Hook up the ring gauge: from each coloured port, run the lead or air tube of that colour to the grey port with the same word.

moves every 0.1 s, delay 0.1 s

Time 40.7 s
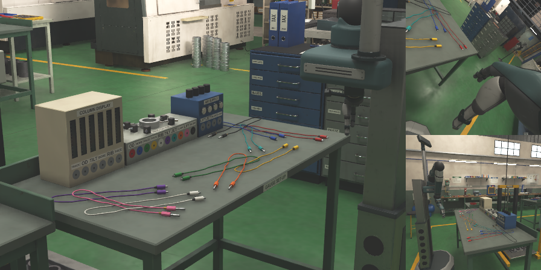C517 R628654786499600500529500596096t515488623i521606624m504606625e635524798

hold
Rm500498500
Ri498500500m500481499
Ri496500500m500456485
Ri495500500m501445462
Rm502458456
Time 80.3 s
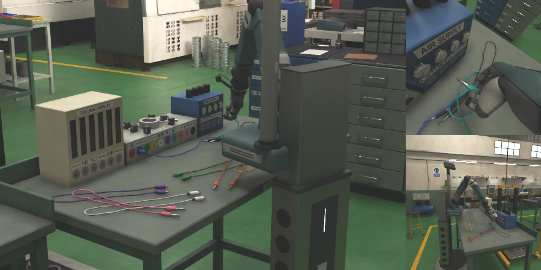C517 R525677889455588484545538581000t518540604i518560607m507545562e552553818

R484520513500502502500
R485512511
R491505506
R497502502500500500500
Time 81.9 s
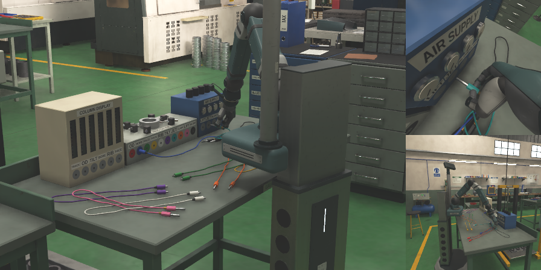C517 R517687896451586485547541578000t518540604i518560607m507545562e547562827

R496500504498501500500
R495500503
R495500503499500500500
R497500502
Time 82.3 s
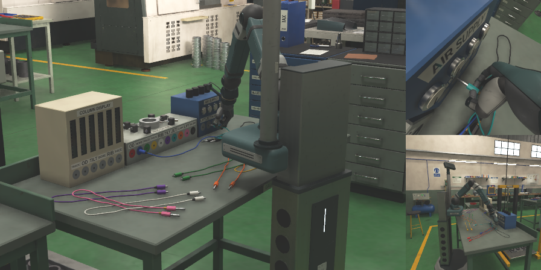C517 R515687897451585482548544576000t518540604i518560607m507545562e546563828

hold
hold
hold
hold
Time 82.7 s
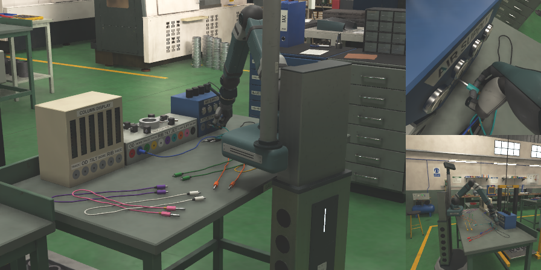C517 R514687897451585481548544576000t518540604i518560607m507545562e545563828

hold
hold
hold
hold
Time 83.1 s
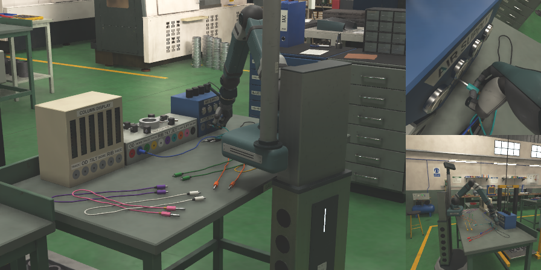C517 R514687897451585481548544576000t518540604i518560607m507545562e545563828

hold
hold
hold
R495500503
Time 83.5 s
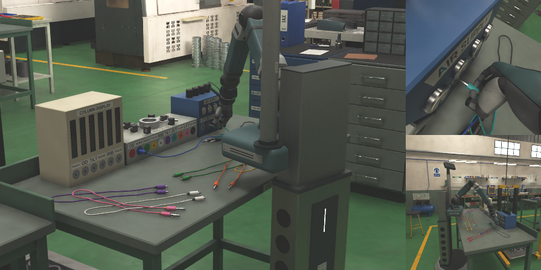C517 R514687897451585481548544576000t518540604i518560607m507545562e545563828

R491500506
R491500507
R491500506
R493500504
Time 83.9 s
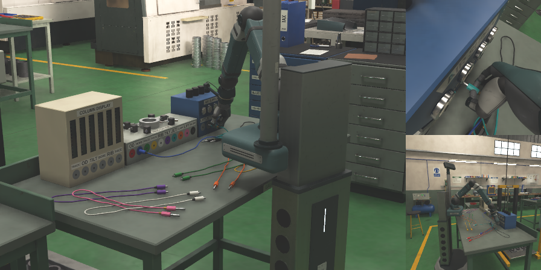C517 R512687899451585481548545575000t518540604i518560607m507545562e544565829

hold
R496499502501499500500
hold
hold
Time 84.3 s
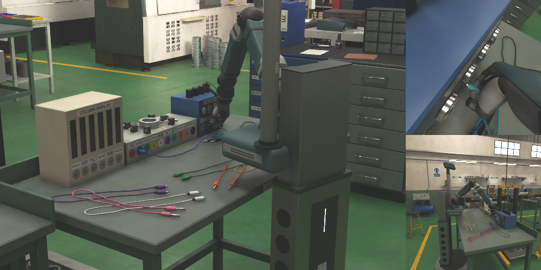C517 R511687899451585481548545576000t518540604i518561607m507545562e544565829

R498500501t503515491i504483490
R499500499t501505497i501493497
R500499499t500499500i500501500
R500500499t500497501i500502500
R504500498
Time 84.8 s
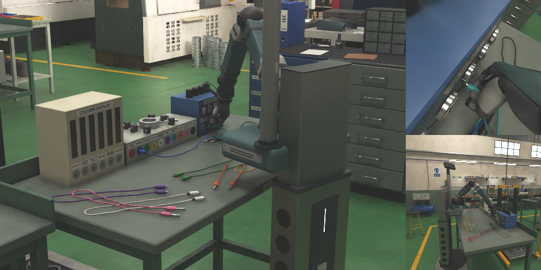C517 R511687899451585481548544576000t518539604i518562607m507545562e544564829

R509501496t500498501
R512501495500500499500
R512501496
R507500498501500500500t499499499i500499500m500500501
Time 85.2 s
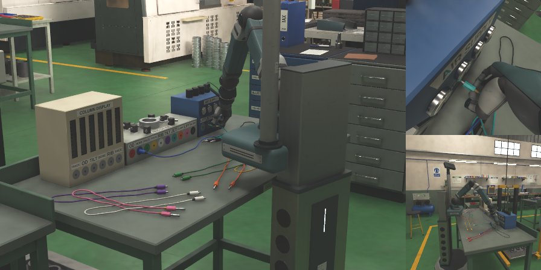C517 R514687898452586481548544576003t518536605i518563607m507545562e545564828

Rt500497500m500499505
Rt500496501m500499506
Ri500500501m500500506
Rt500504501i500496501m500499508
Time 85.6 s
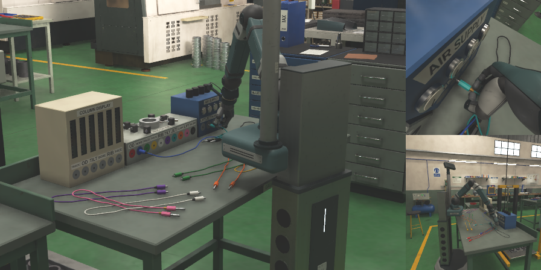C517 R515687897452586482548543577004t518534605i518563607m507544567e546563828

Rt500504501
Ri501495500
Rt500502500i501496500
Rt500501500
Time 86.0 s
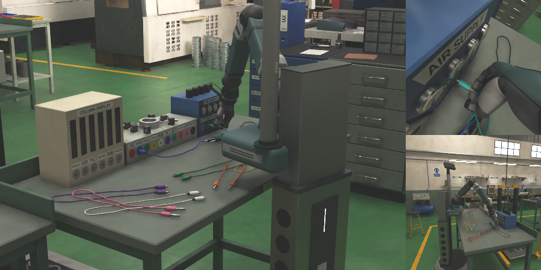C517 R515687897452586482548543576000t518536607i518559608m507543574e546563828

Ri500498500
Rt500500499i500497499
Rt501506496i501492496m500500497
Rt501507495i502491495
Rt500504497i501494497m500500497
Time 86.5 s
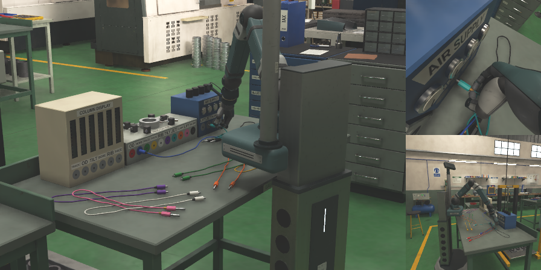C517 R516687897452586482548543576000t518538606i519554607m507543573e546563828

R499500500t500503499i500496498m500500497
R497499502t500502499m500500497
R494499504i500497499m500500497
R492500505m500500497
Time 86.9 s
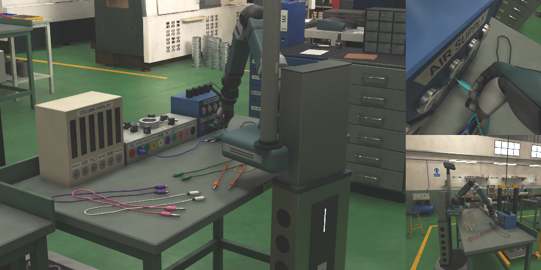C517 R515687898452586482548543576000t517537605i519554607m507543569e546563828

R491500506500500500500m500500497
R490500507m500501498
R489500508500499500500i501496498m500501498
R491500506
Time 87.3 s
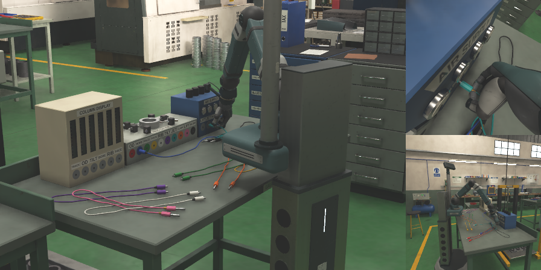C517 R513687899451585482548544576000t517537605i519555608m507544566e545564829

hold
Rt501503499i501495498
Rt501504499i501494498m500501499
hold
R498499501t501500500i500498499m500500501
R499499500500500500500t501494502i500505499m500499505
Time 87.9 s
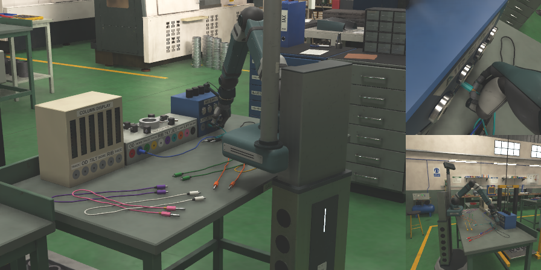C517 R512687899451585481548544576000t517538605i519556608m507545564e544565829

R500500500t500490501i499510499m499501507
R501499500t500490501i499510500m499500506
Ri499508500m500500505
Ri499503500m500500502
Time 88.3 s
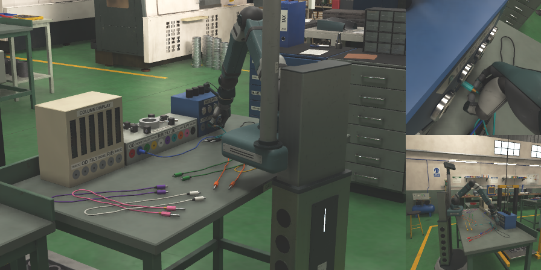C517 R512687899451585481548544576010t517530606i518564607m506545571e544564829

Rm500500502
Ri500499500m500499501
R502499500m500499501
R507492501500500499500
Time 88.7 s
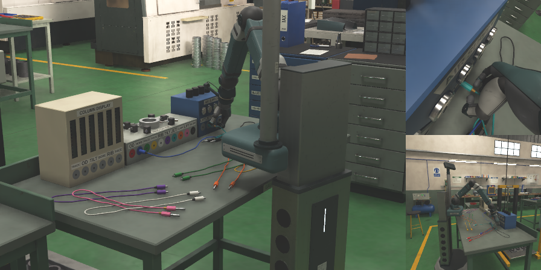C517 R512687899451585481548544576014t517527606i517567607m506544574e545564829

R513483500
R520475496500499499500
R522472489501499498500
R513474478502496499500
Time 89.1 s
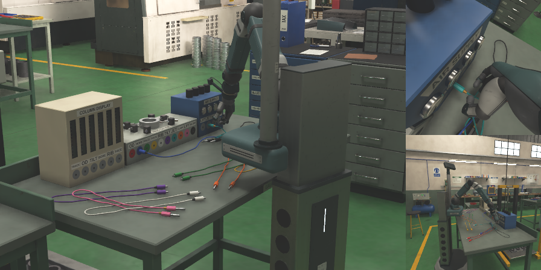C517 R518680899452586481549543576013t517527607i517567607m506544574e548560825

R499479468502493499500
R482488464503490499500
R471496464504488500500
R468500463504488500500
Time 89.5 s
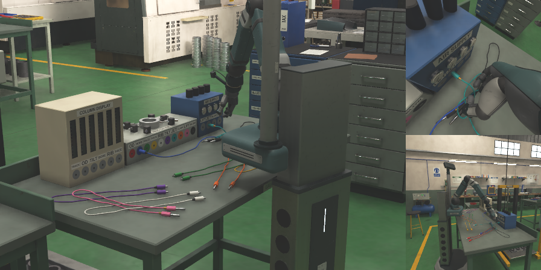C517 R518672886455587481542539582013t517527607i517567607m506544574e550551814

R469501461504487501500
R470501459504487501500
R471500458504487501500
R473500456504487501500
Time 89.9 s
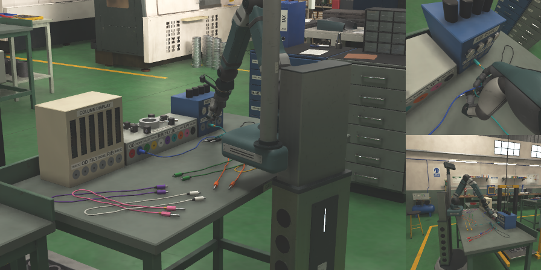C517 R506672870459589478525534591013t517527607i517567607m506544574e547547805

R475500454505487502500
R478500453505486502500
R480501454504486502500
R484501460503489502500
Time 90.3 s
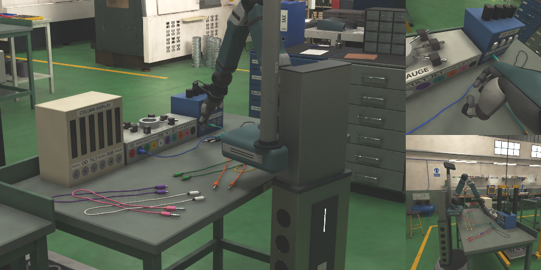C517 R496672851462589477505527596013t517527607i517567607m506544574e545544796

R489500469503491502500
R494500482
R496500493500498500500
R498500498
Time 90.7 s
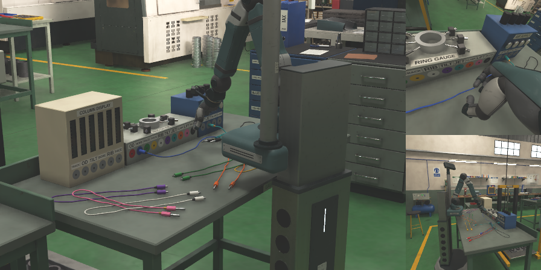C517 R492672838463590476492522597013t517527607i517567607m506544574e545542791

R499500499
hold
hold
B496500501
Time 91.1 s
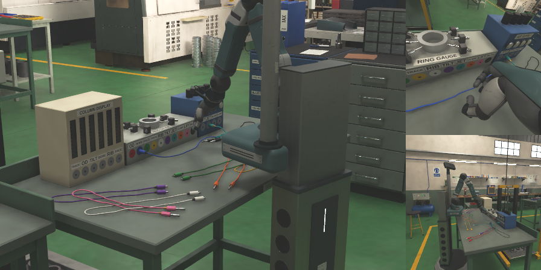C517 R492672838463590476491523597013t517527607i517567607m506544574e545542791

B485500500
B470500500
B457500501
B448500502
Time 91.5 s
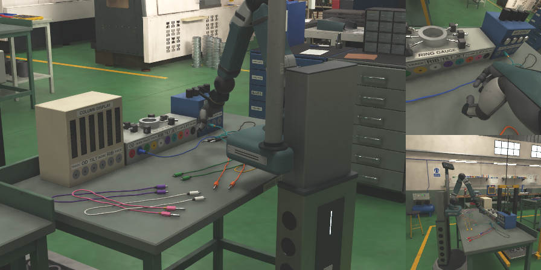C517 R497672832463590475492523597013t517527607i517567607m506544574e549542786

B444500501
B445500501
B452500501
B464500500
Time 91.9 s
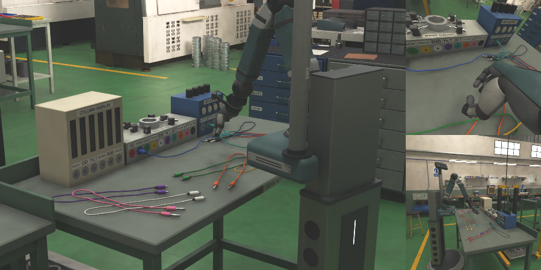C517 R512672813463590476491523597013t517527607i517567607m506544574e564542769

B478500500
hold
hold
hold
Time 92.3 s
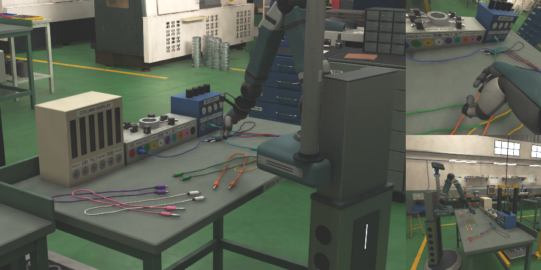C517 R517672807463590476491523597013t517527607i517567607m506544574e571542760

hold
hold
R488502490502495501500 B500500500
R476504479504489502500
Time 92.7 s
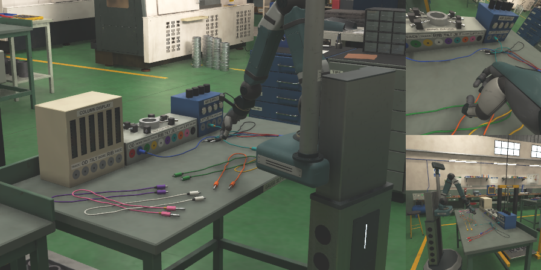C517 R517672807463590476490522597013t517527607i517567607m506544574e570542761

R468504469505484503500
R464504462506482503500
R464505458505482504500
R466506455505482505500
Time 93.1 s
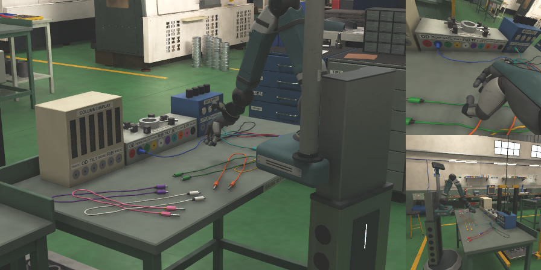C517 R503674793466590474467514593013t517527607i517567607m506544574e564544759

R468506452505482505500
R471506451505482505500
R475511453504483505500
R480518458503486504500
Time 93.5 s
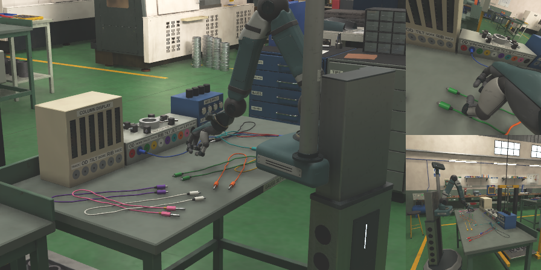C517 R491677774467590472443504582013t517527607i517567607m506544574e555546755

R487525472502491503500
R493527485501495502500
R498517493
R500506497
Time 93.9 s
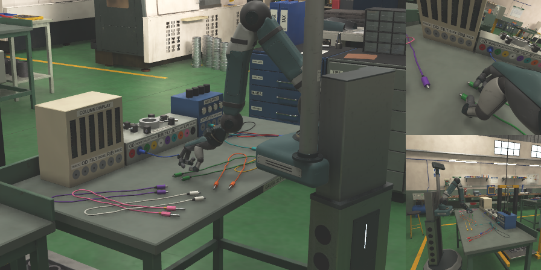C517 R486687765468590471433500574013t517527607i517567607m506544574e542554755

hold
R500500500
R500502500
R499509500
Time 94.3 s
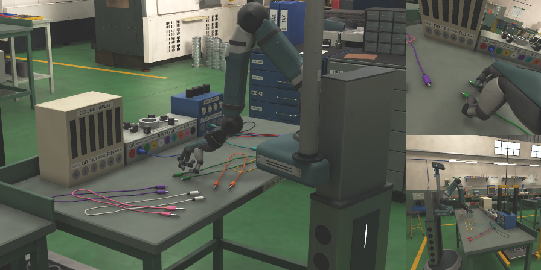C517 R486688764467590471433500574013t517527607i517567607m506544574e540555755

R499517501499501500500
R499519501
R500517500
R500510500
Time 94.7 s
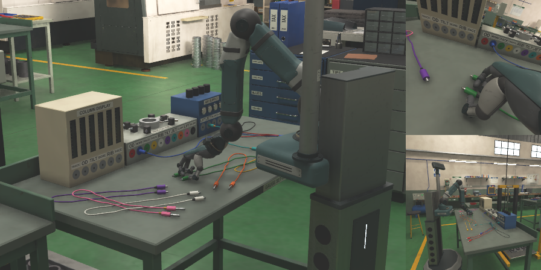C517 R486694764467590470434501575013t517527607i517567607m506544574e534560757

Ri500501500
Rt499499501
hold
Rt499504501i500496501
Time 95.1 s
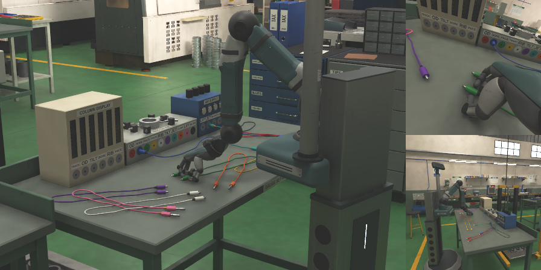C517 R486695764467590471434500575013t518527606i518567607m506544574e532562757

hold
hold
Rt499503500i500495500
hold
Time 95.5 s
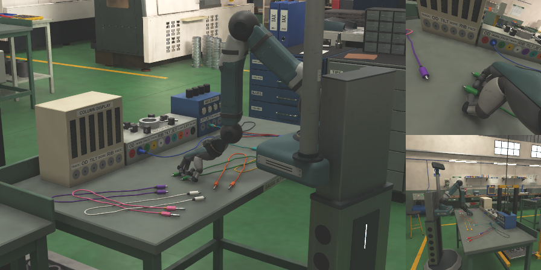C517 R486695764467590471434500575008t518530606i518563607m506544574e533562757

Rt499502500i500496500
Rt499497501i500496501
Ri500496501
Ri500496501
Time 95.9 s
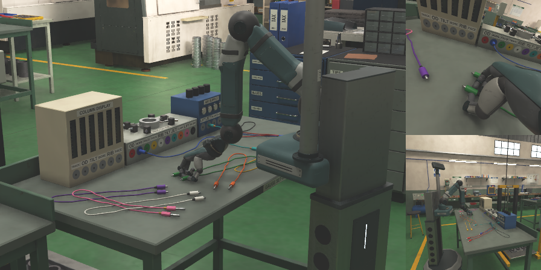C517 R486695764467590471434500575005t518531606i518559607m506544574e533562758

Rt500504499i501497499
Rt501514494i502490493m500500498
Rt502523488i504483487m500500497
Rt502523487i504481486m500500497
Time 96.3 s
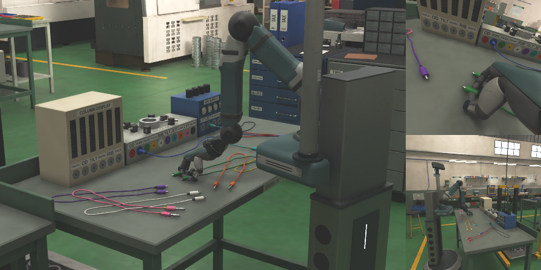C517 R486696764467590471434500575001t519533605i519556606m506544573e532562758

Rt502523487i505479487m500500497
Ri505479486m500500497
R500502500m500500497
R500503500500500500500t502523485m500500497
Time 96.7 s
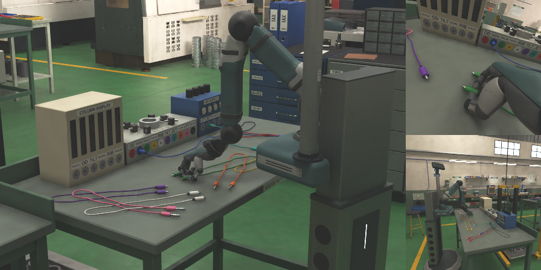C517 R486695764467590471434500575000t519535606i519556607m506544569e532562758

hold
R500500500m500500497
R500488500
R499474500
R497462504497504500500t502519488i504481487m500501498
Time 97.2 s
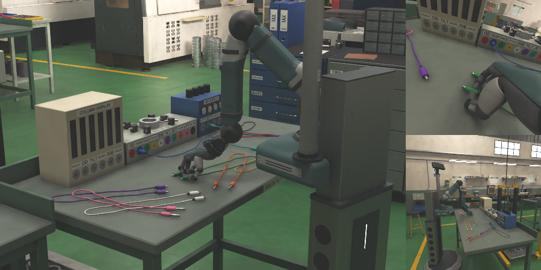C517 R486694765467590471434500575000t518535606i519557607m506544565e534560757

R493458510493509499500t501515491i503484490m500500497
R486465520488516498500t501511494i503488493m500500497
R481475527483522498500t501509495i502489494m500501498
R479483532482525498500t501511494i502488493
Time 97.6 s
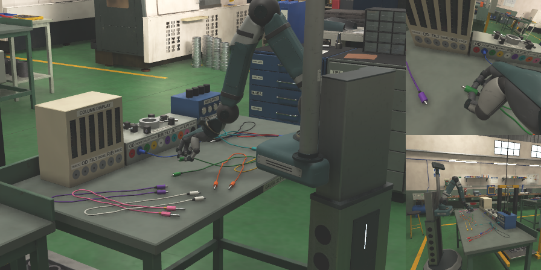C517 R482678769464587466445509583000t518535606i518557607m506544562e549549754

R480488535482526498500t502514492i503486491m500501501
R482493536482527498500t502516490i500484489
R482498537483528498500t504519488i499483488
R484502538484527498500t504521487i502481486
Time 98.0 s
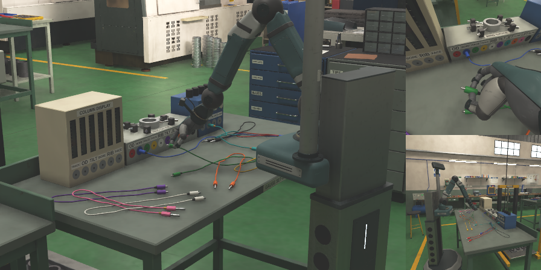C517 R473672782452578460480535592001t517535606i521556607m506545562e551549757

R485506538485528498500t505523485i504479485
R486509539485528498500
R487512540486528498500
R487516538488526498500
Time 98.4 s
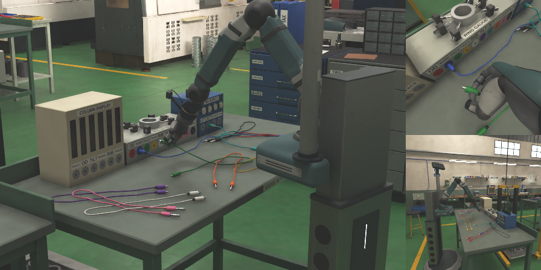C517 R465674798438571465518556581001t517535606i519556607m506545562e545554764

R487519535490522498500
R486522527494514499500
R486523519498506500500
R486517514
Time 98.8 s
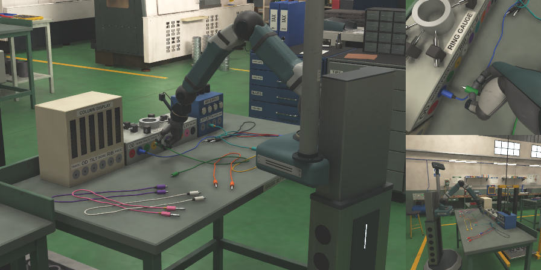C517 R459682813431568476543566562000t517535606i519556607m506545562e537564772

R487509511t505521486i505481486
R492504507t505519488i504483488
Rt504515491i503486491m500500499
Rt503511494i502489494
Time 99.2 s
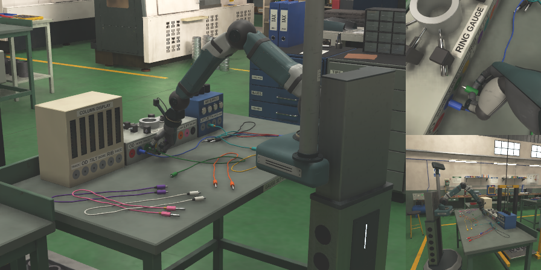C517 R453687817431568477544566561001t518535606i519556607m506545562e532571775

Rt502510495i502491495
Ri501490495
hold
hold
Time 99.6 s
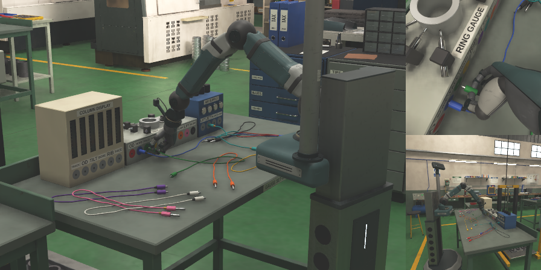C517 R453687817430568477544566561001t519535606i520557607m506545562e532571775

hold
hold
hold
R498499502499499497500
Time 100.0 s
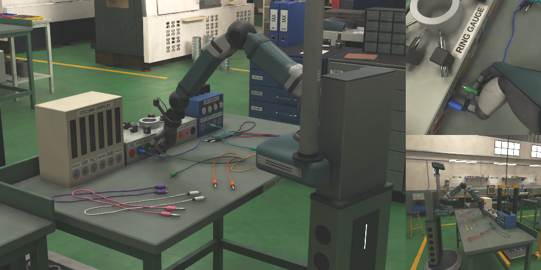C517 R453687817430568477544566562001t519534606i519556607m506545562e532571775

R496499503498499495500
R494500504498499496500
R494500504
R497500503
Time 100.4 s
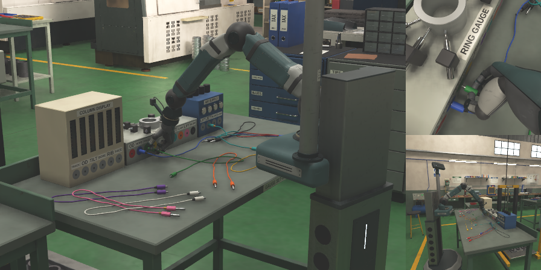C517 R452687818434571474546565561001t519534606i519556607m506545562e531573776

Rt502513493i502488493m500500501
Rt503515491i503486491
Rt503518489i503483489
Rt503520488i503481487
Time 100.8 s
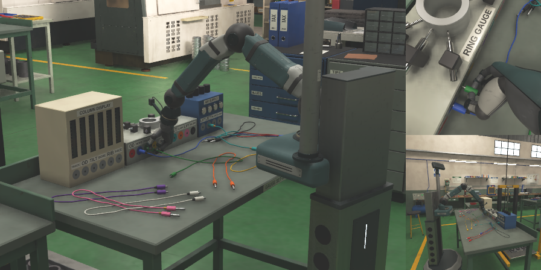C517 R451687819434571474546565560001t518535606i520557608m506545562e531574776

Rt504522486i505480486
Rt504523485i505479485
R498500502
R495500504
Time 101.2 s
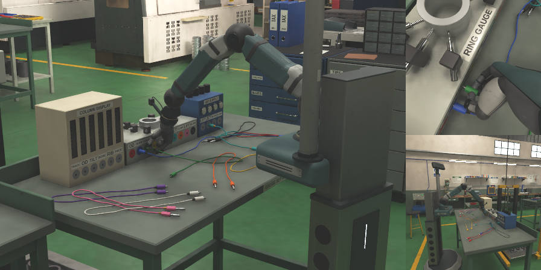C517 R451687819434571474546565561001t518535606i519556607m506545562e531574776

R492499506500501500500
R489499508
R489499508
R492499506t504522485i505479484
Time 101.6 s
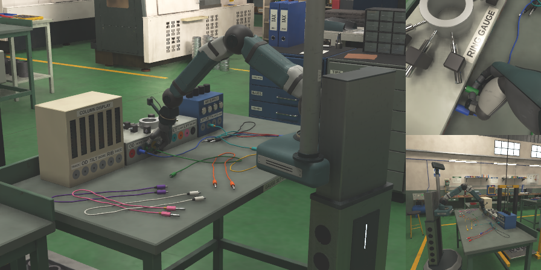C517 R450687820434571474547565560000t517535605i519556607m506545562e530576777

hold
hold
hold
R496499503t503513493i503487492
R499499501t500501500i500498500
